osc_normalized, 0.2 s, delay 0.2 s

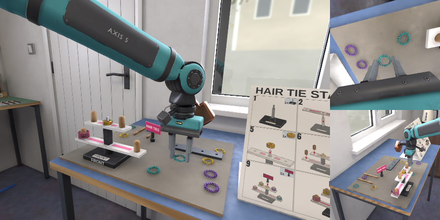R 566 -415 816, 0 0 -100, 5 100 0, 37. Camera 124 -531 1059, 91 35 -23, 36 -93 3

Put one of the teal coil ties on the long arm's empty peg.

[-0.027, 0.103, 0.086, -0.003, -0.001, -0.228, 0.40]
